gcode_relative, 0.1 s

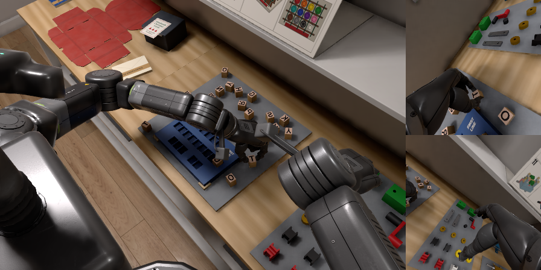R 434 -211 1032, 0 0 -100, 100 0 0, 96, tips 15 -12 123, 21 106 124, 4 106 125, -13 107 122, -28 104 102. L 478 37 819, -1 0 -100, -87 50 0, 6, tips 15 -32 124, 15 -62 126, 6 -43 74, -10 -40 66, -21 -39 59. Base. Camera 115 -338 1612, 32 52 -79, 77 -63 -11

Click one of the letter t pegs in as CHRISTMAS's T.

T2 G91 G1 X0.0 Y0.0 Z0.0 A0.0 B0.0 C0.0 S3.3
T2 M100 (thumb) 0.5 -1.2 -0.8
T2 M100 (index) 0.5 2.2 -0.6
T2 M100 (middle) 0.0 0.0 -1.1
